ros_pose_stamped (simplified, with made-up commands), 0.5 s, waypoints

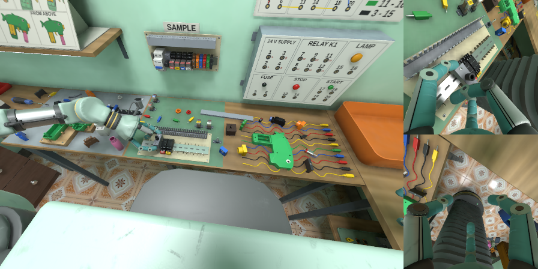R 199 -501 159, 0 0 -100, -100 0 0, 73, tips 0 -45 147, 38 22 147, -38 22 147. L 389 227 68, 9 -73 -68, -10 -68 72, 52, tips 0 -27 106, 33 -15 149, -34 -15 149. Base. Head 7 55. Camera 95 8 546, 57 7 -82, 12 -99 0
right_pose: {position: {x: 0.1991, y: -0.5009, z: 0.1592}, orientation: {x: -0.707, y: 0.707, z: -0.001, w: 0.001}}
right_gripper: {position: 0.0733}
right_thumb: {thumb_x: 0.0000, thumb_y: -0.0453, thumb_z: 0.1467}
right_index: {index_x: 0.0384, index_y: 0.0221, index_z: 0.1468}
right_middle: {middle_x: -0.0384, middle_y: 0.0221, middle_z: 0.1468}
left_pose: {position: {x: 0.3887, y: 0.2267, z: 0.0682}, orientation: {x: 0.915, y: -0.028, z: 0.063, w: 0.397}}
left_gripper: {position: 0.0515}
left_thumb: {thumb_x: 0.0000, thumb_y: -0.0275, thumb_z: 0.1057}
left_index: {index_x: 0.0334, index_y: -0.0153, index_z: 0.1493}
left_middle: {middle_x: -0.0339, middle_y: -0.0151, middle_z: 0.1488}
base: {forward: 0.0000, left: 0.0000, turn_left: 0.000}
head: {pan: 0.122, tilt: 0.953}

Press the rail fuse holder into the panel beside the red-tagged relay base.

right_pose: {position: {x: 0.1991, y: -0.5008, z: 0.1593}, orientation: {x: -0.707, y: 0.707, z: -0.001, w: 0.001}}
right_gripper: {position: 0.0734}
right_thumb: {thumb_x: 0.0000, thumb_y: -0.0453, thumb_z: 0.1468}
right_index: {index_x: 0.0388, index_y: 0.0223, index_z: 0.1469}
right_middle: {middle_x: -0.0388, middle_y: 0.0222, middle_z: 0.1469}
left_pose: {position: {x: 0.3887, y: 0.2270, z: 0.0489}, orientation: {x: 0.915, y: -0.028, z: 0.064, w: 0.397}}
left_gripper: {position: 0.0368}
left_index: {index_x: 0.0170, index_y: -0.0132, index_z: 0.1463}
left_middle: {middle_x: -0.0183, middle_y: -0.0126, middle_z: 0.1454}
base: {forward: 0.0000, left: -0.0001, turn_left: 0.000}
